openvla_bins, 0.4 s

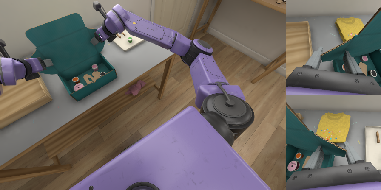R -230 -293 602, -66 -2 75, 49 -77 41, 61. L -451 -135 517, -24 -33 91, 95 -28 15, 61. Base. Camera 553, 0 -47 -88

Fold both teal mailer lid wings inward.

136 138 122 128 150 171 120 138 137 123 128 106 85 122 128 128 128
